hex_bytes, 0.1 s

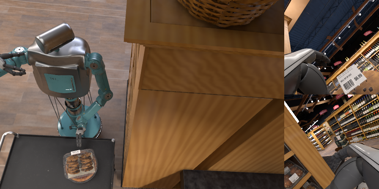R -499 1000 762, 93 26 27, 28 -3 -96, 96, tips 15 -12 123, 21 106 124, 4 106 125. L -273 1682 574, 12 29 -95, -8 96 29, 96, tips 15 20 119, 21 -111 121, 4 -110 123. Camera 2677, 9 85 52, 99 -10 0

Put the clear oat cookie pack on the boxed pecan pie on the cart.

8008008008008008000008008008008008008008008008007D979D73280080080000B800800800800800800800800800
